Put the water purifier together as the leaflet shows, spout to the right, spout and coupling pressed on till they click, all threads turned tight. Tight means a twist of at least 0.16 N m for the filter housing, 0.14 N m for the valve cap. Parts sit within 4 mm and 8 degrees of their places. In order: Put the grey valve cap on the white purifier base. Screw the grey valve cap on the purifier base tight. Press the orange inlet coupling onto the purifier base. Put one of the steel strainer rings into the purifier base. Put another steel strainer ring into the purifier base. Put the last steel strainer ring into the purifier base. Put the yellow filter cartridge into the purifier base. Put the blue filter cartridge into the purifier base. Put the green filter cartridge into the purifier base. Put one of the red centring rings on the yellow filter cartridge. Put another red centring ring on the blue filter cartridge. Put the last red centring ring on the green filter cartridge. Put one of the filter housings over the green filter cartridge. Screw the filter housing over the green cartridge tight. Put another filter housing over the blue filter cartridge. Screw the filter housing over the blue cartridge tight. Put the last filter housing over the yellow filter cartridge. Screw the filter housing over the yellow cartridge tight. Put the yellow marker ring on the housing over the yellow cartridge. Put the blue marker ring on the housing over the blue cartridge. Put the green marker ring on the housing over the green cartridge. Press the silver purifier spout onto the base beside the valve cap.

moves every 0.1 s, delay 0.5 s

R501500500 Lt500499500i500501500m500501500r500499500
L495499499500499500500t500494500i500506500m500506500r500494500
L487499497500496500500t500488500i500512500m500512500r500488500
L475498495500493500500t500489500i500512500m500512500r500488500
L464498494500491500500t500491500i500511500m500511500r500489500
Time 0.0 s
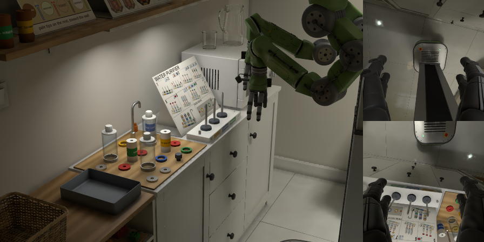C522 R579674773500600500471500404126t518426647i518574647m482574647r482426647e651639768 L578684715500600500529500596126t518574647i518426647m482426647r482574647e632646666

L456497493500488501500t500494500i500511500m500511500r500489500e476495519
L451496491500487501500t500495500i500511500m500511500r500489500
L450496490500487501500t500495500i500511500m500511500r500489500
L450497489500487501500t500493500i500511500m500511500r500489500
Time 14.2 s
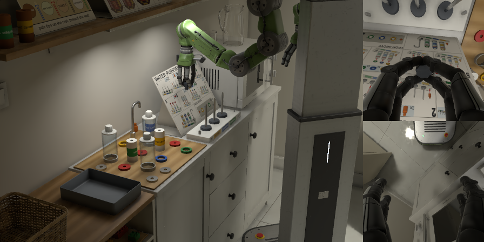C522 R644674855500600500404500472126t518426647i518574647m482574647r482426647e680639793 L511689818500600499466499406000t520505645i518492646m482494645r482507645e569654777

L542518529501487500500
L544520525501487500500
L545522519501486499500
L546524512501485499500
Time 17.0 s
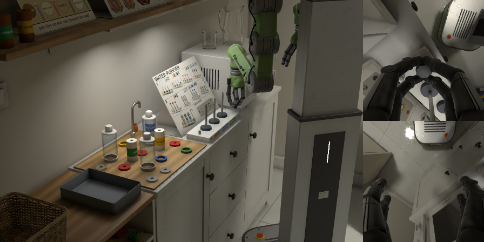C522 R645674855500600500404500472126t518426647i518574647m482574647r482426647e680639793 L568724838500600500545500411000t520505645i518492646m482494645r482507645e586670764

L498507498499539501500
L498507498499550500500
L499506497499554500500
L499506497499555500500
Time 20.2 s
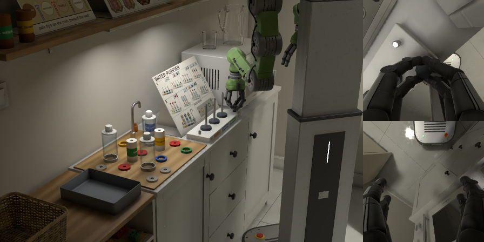C522 R644674855500600500404500472126t518426647i518574647m482574647r482426647e680639793 L567726838500600500597500523000t520504645i518491646m482494645r482507646e586668764

Lt499514502i500490501m500487502r500512501
Lt499515502i500489501m500486502r500513501
Lt499512502i500489502m500486503r500513502
Lt499504500i500494501m500492501r500505501
Li500499500m500499500r500501500
L500499499500498500500t500499500r500499500
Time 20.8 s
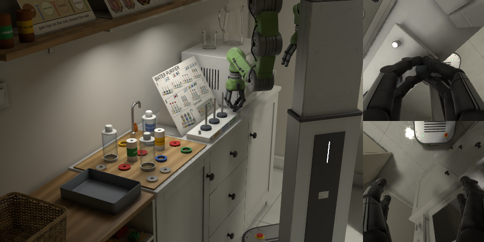C522 R644674855500600500404500472126t518426647i518574647m482574647r482426647e680639793 L567726838500600500597500523006t520510645i518488645m482491645r482510645e586668764

L500499499500487500500t500499500i500502500
L500499499500475500500
L500500499500461500500i500501500m500501500
L500500499500451501500
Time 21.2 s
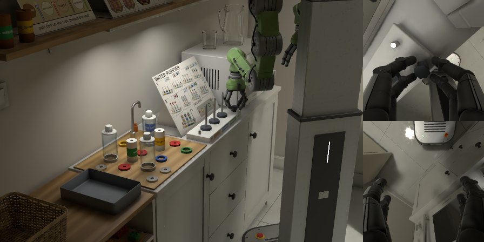C522 R645674855500600500404500472126t518426647i518574647m482574647r482426647e680639793 L567726838500600500597500523026t518520647i518479647m482478647r482521647e586668764

L500499499500446501500
L501499499500445500500
L501499499501445500500
L500500499500446500500
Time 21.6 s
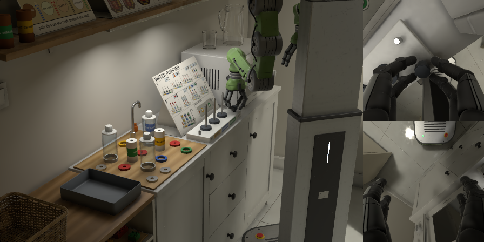C522 R645674855500600500404500472126t518426647i518574647m482574647r482426647e680639793 L567726838500600500588500548023t518520647i518480647m482480647r482520647e586668764

L500500499500446500500
L500500499500446500500
L501500499500446500500
L501499500500445500500
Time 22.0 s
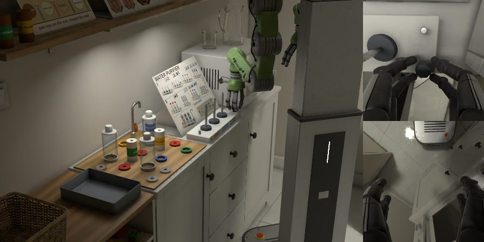C522 R645674855500600500404500472126t518426647i518574647m482574647r482426647e680639793 L567726838500600500517500599023t518520647i518481647m482480647r482520647e586669763

L500499500500445500500
L500499499500445500500
L500500499500445500500
L501500499500446500500
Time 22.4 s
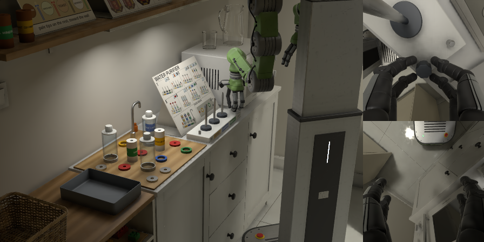C522 R645674855500600500404500472126t518426647i518574647m482574647r482426647e680639793 L567726838500600500441500581023t518520647i518481647m482480647r482520647e586669764

L501499499500446500500
L500499499500445500500
L500500499500445500500
L500500499500446500500
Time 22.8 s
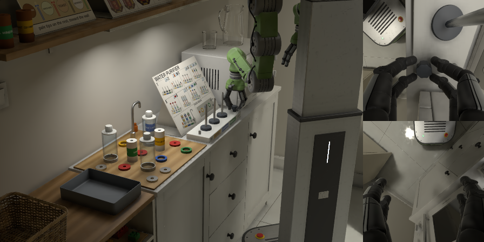C522 R645674855500600500404500472126t518426647i518574647m482574647r482426647e680639793 L567726838500600500401500512023t518520647i518481647m482480647r482520647e586670764

L500499499501446500500
L500499499501446500500
L500500499500446500500
L501500499500447500500t500497500i500503500m500503500r500497500
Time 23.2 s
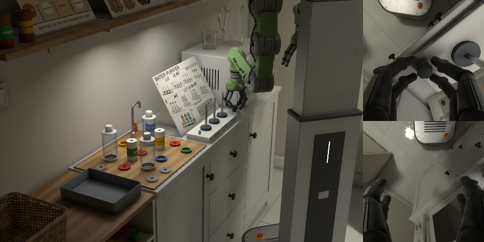C522 R645674855500600500404500472126t518426647i518574647m482574647r482426647e680639793 L567726838500600500417500444023t518520647i518481647m482480647r482520647e586670764

L501499499500455500500t500495500i500505500m500505500r500495500
L500499500500466500500t500495500i500505500m500505500r500495500
L500499499500482500500t500495500i500506500m500505500r500495500
L500500499500494500500t500495500i500506500m500505500r500495500
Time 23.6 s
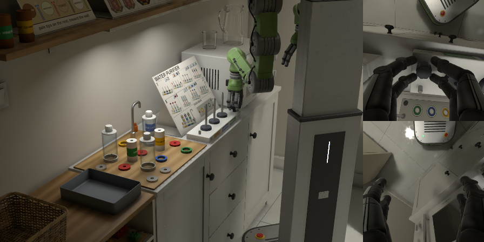C522 R645674855500600500404500472126t518426647i518574647m482574647r482426647e680639793 L567726838500600500494500400023t518520647i518481647m482480647r482520647e586670764

Lt500495500i500506500m500506500r500494500
Lt500495500i500506500m500500499r500499500
Lt500495500i500506500
Lt500494499i500506499
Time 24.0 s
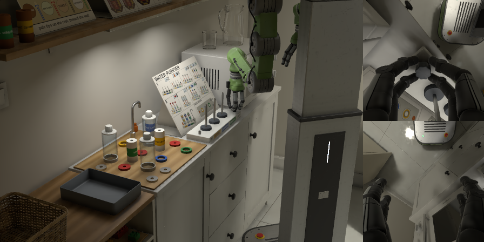C522 R645674855500600500404500472126t518426647i518574647m482574647r482426647e680639793 L567726838500600500543500410012t518514647i518486647m482485647r482515647e586670764

Lt500496498i500507497m500509498r500491497
Lt500493496i500511494m500515496r500486495
Li500512493m500515495r500485494
Lt500493496i500512494m500514494
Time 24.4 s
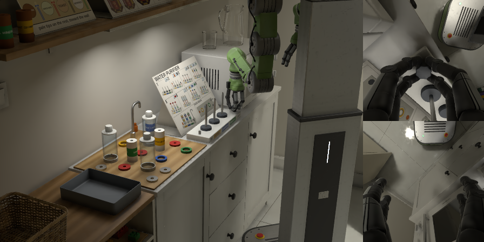C522 R645674855500600500404500472126t518426647i518574647m482574647r482426647e680639793 L567726838500600500543500410002t518509647i518491647m482487647r482513648e586670764

L501499499501502500500m500513495
L501499499501512500500
L501499499500524500500
L501499499500537500500t499493497i500513494m500514494r500485494
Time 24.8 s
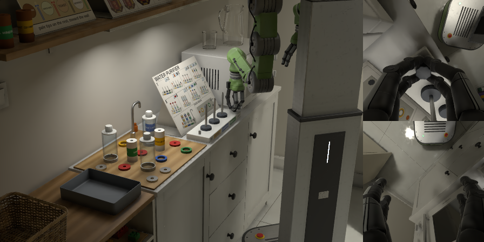C522 R645674855500600500404500472126t518426647i518574647m482574647r482426647e680639793 L567726838500600500543500410000t519506646i518494646m482489647r482511647e586670764

L501499499500547500500i500511495m500512495r500487495
L501499499500551500500i500513494m500514494r500485494
L501499499500552500500t499491496i500515493m500515493r500483493
L501499499500553500500i500516492m500517493r500482492
